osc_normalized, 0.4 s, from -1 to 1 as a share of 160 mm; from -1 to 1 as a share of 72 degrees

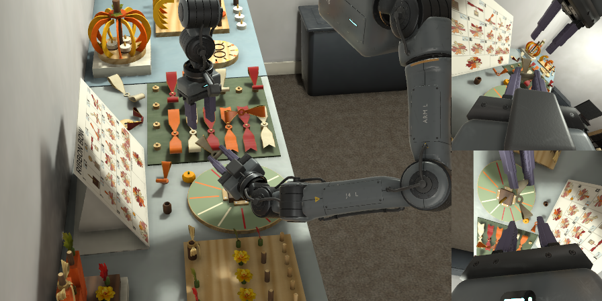R 433 -29 281, 0 0 -100, 96 28 0, 42. L 414 46 215, 24 -97 0, -86 -22 47, 27. Base. Camera 838 1339 1255, -26 -76 -60, -94 34 -2

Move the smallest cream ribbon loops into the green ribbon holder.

[0.004, 0.000, 0.012, 0.000, -0.001, -0.021, 0.10, -0.001, -0.001, 0.001, 0.078, -0.322, -0.001, 0.57, 0.000, 0.000, 0.000]
